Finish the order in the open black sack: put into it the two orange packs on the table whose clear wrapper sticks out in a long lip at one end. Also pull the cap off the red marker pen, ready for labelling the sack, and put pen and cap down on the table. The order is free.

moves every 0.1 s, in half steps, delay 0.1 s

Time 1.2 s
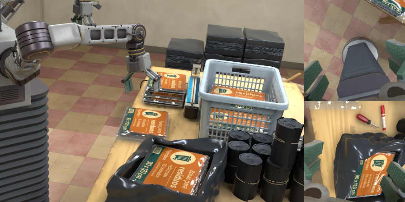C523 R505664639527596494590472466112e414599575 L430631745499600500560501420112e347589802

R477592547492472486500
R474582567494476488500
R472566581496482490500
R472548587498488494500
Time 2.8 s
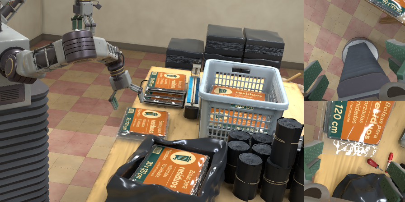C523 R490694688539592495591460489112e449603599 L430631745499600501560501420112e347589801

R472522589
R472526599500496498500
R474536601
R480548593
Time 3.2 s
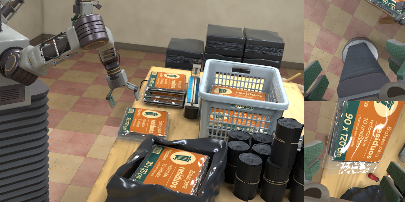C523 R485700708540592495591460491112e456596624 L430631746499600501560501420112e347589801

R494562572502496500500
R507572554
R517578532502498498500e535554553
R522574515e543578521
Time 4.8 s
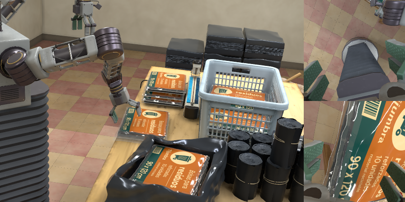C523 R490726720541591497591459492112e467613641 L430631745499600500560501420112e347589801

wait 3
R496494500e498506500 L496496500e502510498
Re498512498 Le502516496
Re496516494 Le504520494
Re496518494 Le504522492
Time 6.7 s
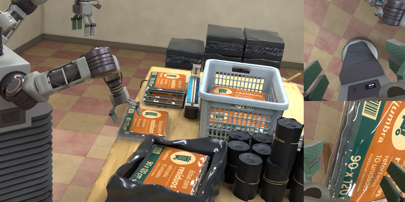C523 R490725720541591497591459492112e461631630 L430631745499600500560501420112e348609792

Re496520498 Le506522488
Re498516500 Le506518492
hold
Re500508504 L496500500e504508498
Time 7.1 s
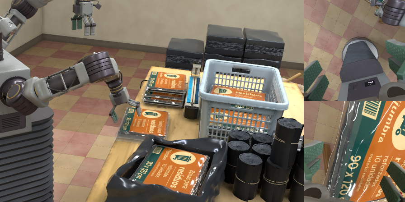C523 R490725720541591497591459492112e460634629 L430630745499600500560501420112e349612790

hold
hold
hold
hold
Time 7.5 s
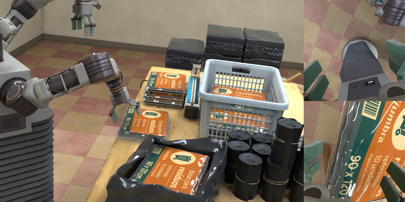C523 R490726720541591497591459492112e460634629 L430631745499600500560501420112e348613790

hold
R498500500
R500504500
R502508500
R504508500
R504508500
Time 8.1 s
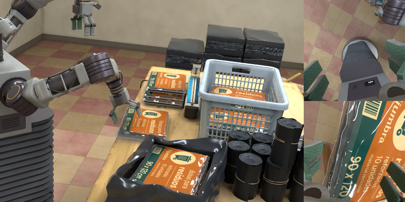C523 R491727720541591497591459492112e461635630 L430631745499600500560501420112e348613790

R504506500
R502508498
R502508498
R500508500
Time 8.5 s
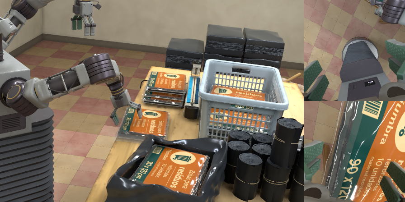C523 R492729720541591497591459492112e461636630 L430631745499600500560501420112e348613790

R498508500
R496510500
R496510500
R498508500
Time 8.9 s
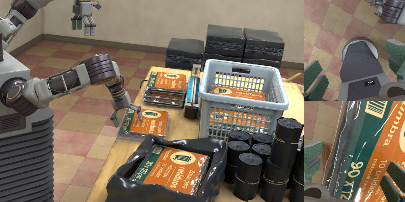C523 R492732720541591497591459492112e462636631 L430631745499600500560501420112e348613790

R498508500
R498508500
R498508500
R498508500
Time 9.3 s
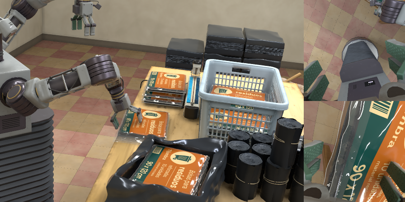C523 R492734720541591497591459492112e462637632 L430631745499600500560501420112e348613790

R496508500
R496510500
R498512500
R498514500
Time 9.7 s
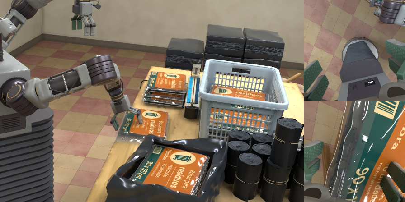C523 R492736720541591497591458492112e463637633 L430631745499600500560501420112e348613790

R496514500
R496516500
R494514498
R488512498
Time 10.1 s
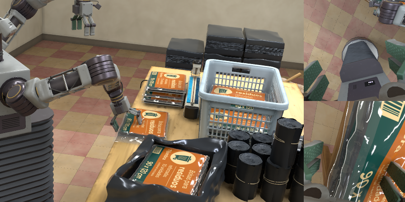C523 R492738720543590497590457492112e463638634 L430631745499600501560501420112e349613790

R484510498
R498498500500500500500
R502496500
hold
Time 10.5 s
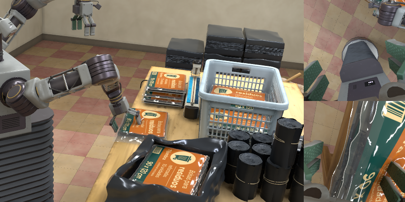C523 R492737721544590497589456492112e463637634 L430631745499600500560501420112e349613790

hold
hold
hold
R484506500500500496500
R470510501498500488500e506508518
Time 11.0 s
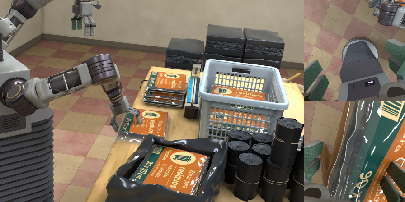C523 R492737721544590497589456492112e463637634 L430631745499600500560501420112e349613790

R462512501498500482500e511518522
R462512501498500482500e511516526
R464512501498500480500e511516530
R466510503498500480500e513522532
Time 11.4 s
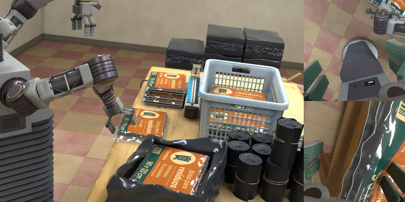C523 R485739721556583496582444492112e464639639 L430631745499600500560501420112e348613790

R468510503498500482500e509518534
R474508501500500484500e505510534
R480506500500498490500e505510522
R484504500500500494500e506514512
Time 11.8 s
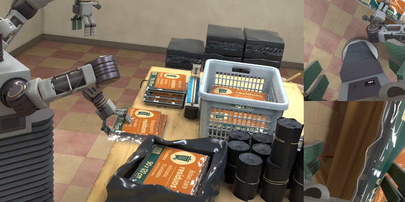C523 R481741722567574495574433493112e465641645 L430631745499600500560501420112e348613790

Re506514506
hold
hold
hold
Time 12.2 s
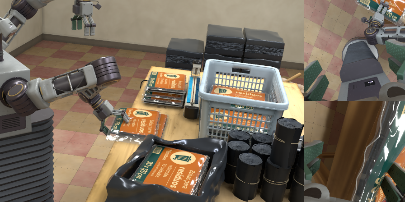C523 R480741722568573495572431493112e466642645 L430631745499600501560501420112e348613790

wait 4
R488506498498498502500
R480510498496498502500
R474510499
R472506501
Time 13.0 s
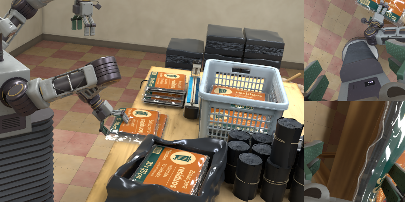C523 R478742722568573494573431494112e466643647 L430631745499600500560501420112e348613790

R470506501
R474506501
R482504500
hold
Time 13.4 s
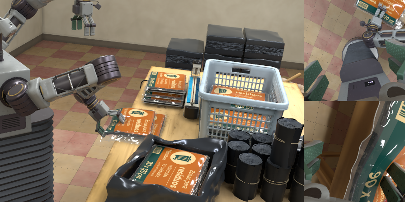C523 R473742722569573494572431494112e466642650 L430631745499600500560501420112e349613790

hold
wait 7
R494502498
hold
hold
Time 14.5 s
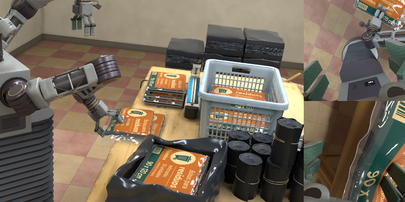C523 R473742722568573494573431494112e466642650 L430631745499600500560501420112e349613790

hold
hold
hold
hold
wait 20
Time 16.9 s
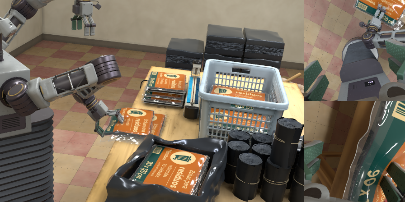C523 R473742722568573494573431494112e466642650 L430631745499600500560501420112e349613790

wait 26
R496488500500500502460
R496472500500500502460
R496462500500500502460
R498458498500500502460
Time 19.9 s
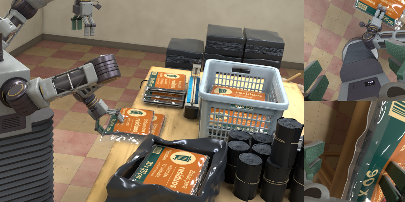C523 R473739722568573494573432494095e465640647 L430631745499600500560501420112e349613790

R500460498500500502460
R502462500500500502460
R504468500500500502490e498496482
R508472500500500500490e500500482
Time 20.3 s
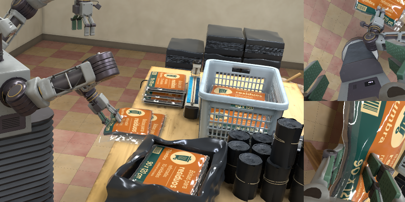C523 R473731722568573494573432495029e463637643 L430631745499600500560501420112e348613790

R516478498500500500490
R518480498500500500490
R514484498500500500490
R508488500500500500490
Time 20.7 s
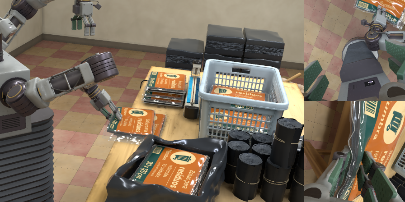C523 R476727722568574495573432495029e463637640 L430631745499600500560501420112e349613790

R504492500500502500490
R500496500500500500491
R498496500500500500490
R498496500500500500490
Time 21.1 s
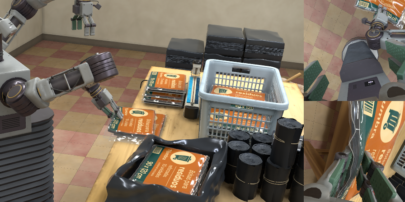C523 R477726722567574494573432494016e463637639 L430631745499600500560501420112e349613790

R498496500500500500494
R498498500500500500494
R498498500500500500495
hold
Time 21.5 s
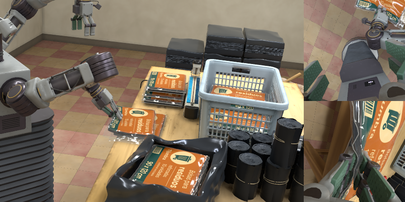C523 R477726722568573494573432494007e463637639 L430631745499600500560501420112e349613790

R496496500
hold
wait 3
R496496502
hold
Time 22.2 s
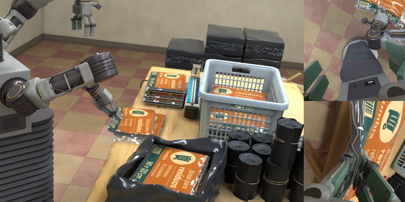C523 R477726722568573494573432494006e463637640 L430631745499600500560501420112e349613790

R496498502
hold
hold
hold
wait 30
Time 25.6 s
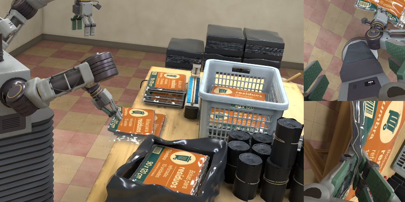C523 R477726722568573494573432494006e463637640 L430631745499600500560501420112e349613790

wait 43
R504478500
R510458500
R518434500
R522420497
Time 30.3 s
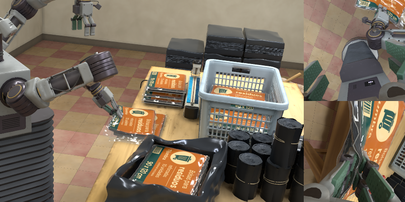C523 R479721722567574494573432494006e461634636 L430631745499600500560501420112e349613790

R526408497e487484464
R526408497e489488468
R526404495e485486470
R524400493e483484470
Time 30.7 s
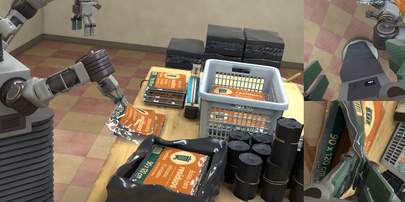C523 R485704721567574494574433494006e458631628 L430631745499600500560501420112e348613790

R520394488e481484468
R518388484e481484468
R518388480
R516388480
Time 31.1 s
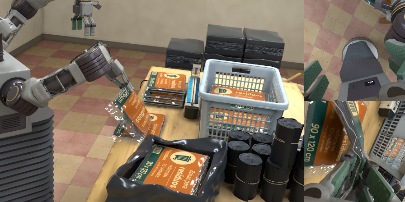C523 R490683718567574494574433494005e454628621 L430631745499600500560501420112e348613790

R516394480
R512406484
R510428488e494494494
R504450492
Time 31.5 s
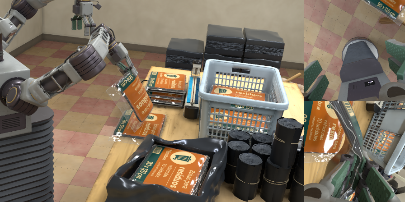C523 R493663714567574494574433494005e450625617 L430631745499600500560501420112e348613790

R500474496
hold
hold
hold
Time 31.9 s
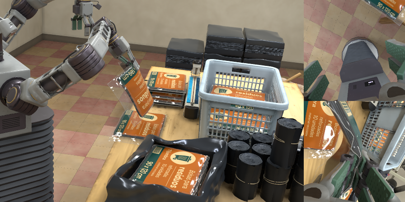C523 R494659713567574494574433494005e450625617 L430631745499600500560501420112e348613790

hold
hold
R496494500
hold
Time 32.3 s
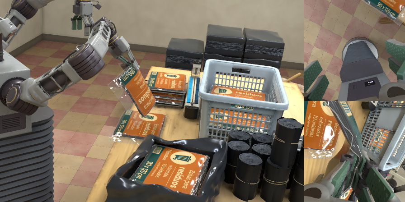C523 R494659713567574494574432494005e450625617 L430631745499600500560501420112e348613790

hold
hold
hold
hold
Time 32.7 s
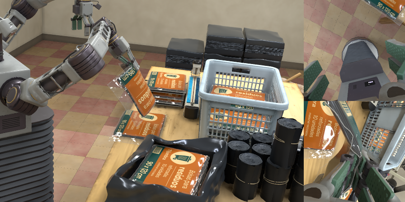C523 R494659713567574494574432494005e450625617 L430631745499600500560501420112e348613790

hold
hold
hold
hold
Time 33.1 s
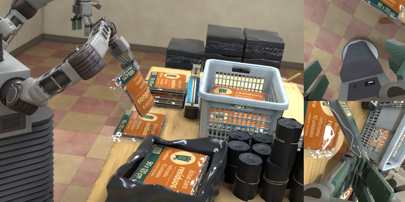C523 R494659713567574494574432494005e450625617 L430631745499600500560501420112e348613790

hold
hold
hold
hold
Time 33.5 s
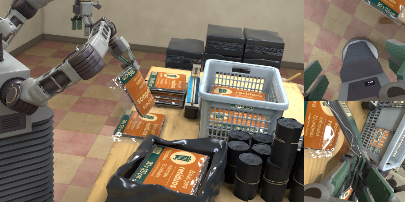C523 R494659713567574494574432494005e450625617 L430631745499600500560501420112e348613790

hold
hold
hold
hold
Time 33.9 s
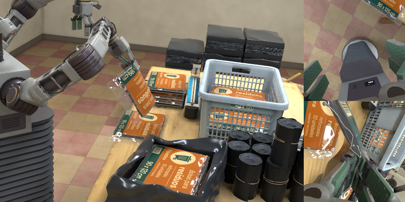C523 R494659713567574494574432494005e450625617 L430631745499600500560501420112e348613790

hold
hold
hold
hold
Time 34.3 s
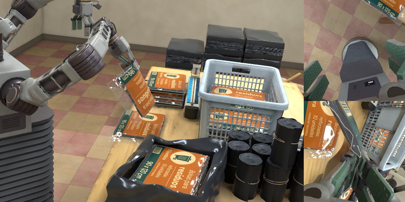C523 R494659713567574494574432494005e450625617 L430631745499600500560501420112e348613790

hold
hold
hold
hold
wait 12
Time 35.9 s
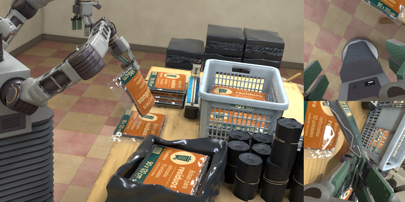C523 R494659713567574494574432494005e450625617 L430631745499600500560501420112e348613790

hold
hold
hold
hold
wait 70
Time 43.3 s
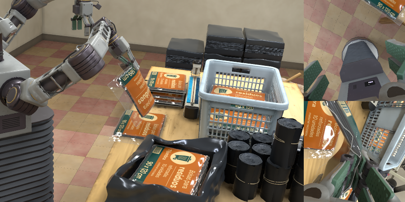C523 R494659713567574494574432494005e450625617 L430631745499600500560501420112e348613790

hold
R502484484
R507472466
R515458442500502498500
R520448425500504498500
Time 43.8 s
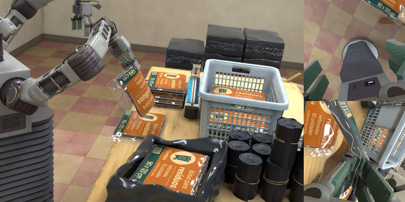C523 R496656709567574494574432494005e449626611 L430631745499600500560501420112e348613790

R526440413500506500500
R528436409500506500500e491530448
R528438407500506500500
R528440407
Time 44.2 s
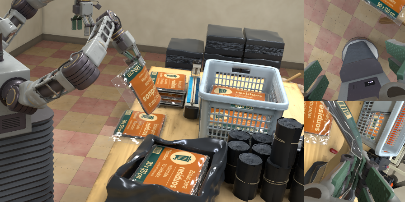C523 R501646693567574492574433492005e447631602 L430631745499600500560501420112e348613790

R530442403500506500500
R530448399
R530456399498506500500
R530462399498506500500e497538468
